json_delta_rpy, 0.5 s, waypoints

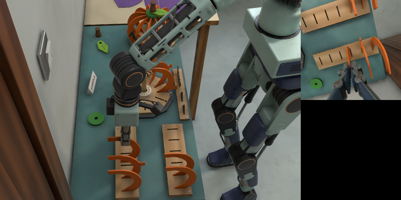R 589 285 962, 6 -2 -100, 15 99 -1, 3. Base. Camera 641 892 1848, -13 -63 -76, -98 19 1

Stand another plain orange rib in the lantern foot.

{"arm": {"position": {"x": -10.0, "y": -60.9, "z": 12.1}, "rotation": {"roll": 1.1, "pitch": 1.2, "yaw": -34.2}, "grip": 0.00}, "base": {"forward": 0.1, "left": 0.0, "turn_left": 0.0}}
